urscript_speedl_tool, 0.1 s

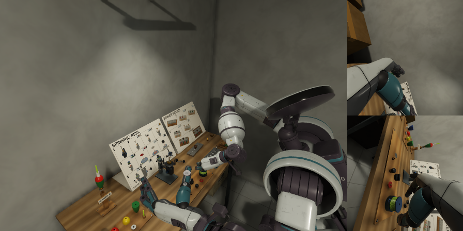R 165 745 880, -17 71 69, -97 0 -25, 38, tips 21 18 153, 22 98 155, 8 55 93. L -33 408 436, -14 -12 98, 97 -24 11, 119, tips 21 14 152, 30 -130 154, 6 -130 154. Base. Camera 817, -1 41 91, 100 3 0

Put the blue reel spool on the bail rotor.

speedl(in_tool([0.036, 0.001, 0.035, 0.00, 0.00, 0.00]), a=5) # right
rq_move(173) # right
set_thumb([0.000, 0.000, 0.000]) # right
set_index([0.000, 0.000, 0.000]) # right
set_middle([0.000, 0.000, 0.000]) # right
speedl(in_tool([0.000, 0.000, 0.000, 0.00, 0.00, 0.00]), a=5) # left
rq_move(0) # left
set_thumb([0.000, 0.000, 0.000]) # left
set_index([0.000, 0.000, 0.000]) # left
set_middle([0.000, 0.000, 0.000]) # left
set_base([0.000, 0.000, 0.00])
